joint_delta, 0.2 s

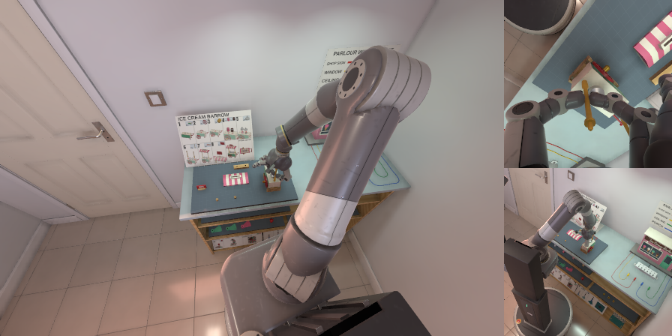R joints 55 30 34 125 -33 34 -40, 473 -174 141, 8 4 -100, 88 46 9, 4, tips 0 -16 158, 30 110 168, 0 11 160, -30 111 168. Torso joints 869. Base. Head -21 52. Camera 10 129 882, 58 -23 -78, -36 -93 0

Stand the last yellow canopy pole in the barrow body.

R500500500500500500500505t500497500i500500500m500503500r500501499 B500500500 E500500
